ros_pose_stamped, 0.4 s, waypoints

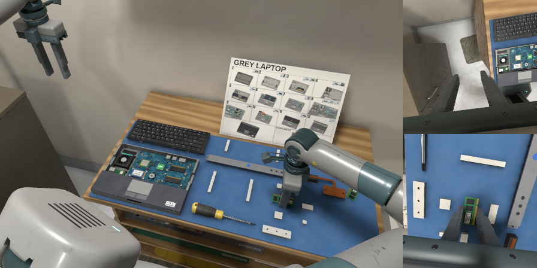R 499 -396 845, 0 0 -100, 98 -18 0, 29. L 699 335 1154, 0 0 -100, -19 -98 0, 50. Base. Camera -56 -180 1696, 69 6 -72, 8 -100 0
right_pose: {position: {x: 0.4986, y: -0.3961, z: 0.8449}, orientation: {x: -0.769, y: -0.639, z: 0.001, w: 0.001}}
right_gripper: {position: 0.0291}
left_pose: {position: {x: 0.6995, y: 0.3349, z: 1.1542}, orientation: {x: -0.995, y: 0.097, z: 0.002, w: 0.000}}
left_gripper: {position: 0.0496}
base: {forward: 0.0000, left: 0.0000, turn_left: 0.000}

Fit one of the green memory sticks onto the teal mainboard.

right_pose: {position: {x: 0.4986, y: -0.3961, z: 0.8749}, orientation: {x: -0.768, y: -0.641, z: 0.002, w: -0.001}}
right_gripper: {position: 0.0224}
left_pose: {position: {x: 0.6995, y: 0.3353, z: 1.1541}, orientation: {x: -0.995, y: 0.097, z: 0.002, w: 0.000}}
base: {forward: 0.0000, left: 0.0002, turn_left: 0.000}
